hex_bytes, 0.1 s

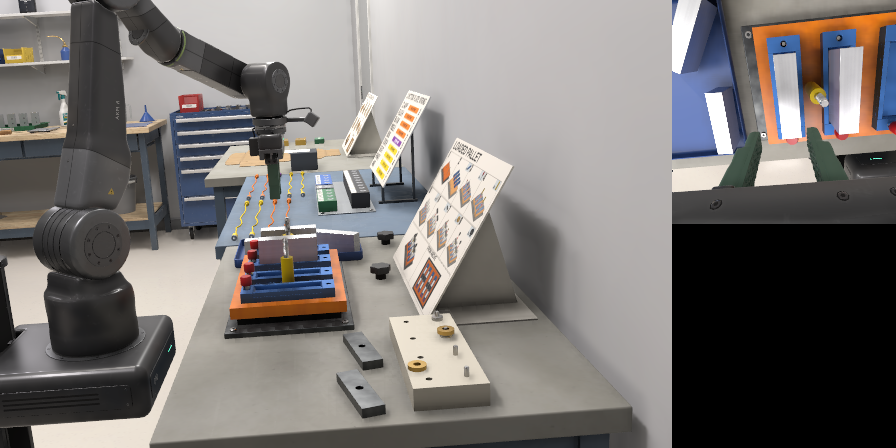R -141 266 1463, 0 100 0, 4 0 -100, 44. Base. Camera 454, -1 23 97, 100 6 0

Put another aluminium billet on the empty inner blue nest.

7C56F68AC7F780380E9A0800800800
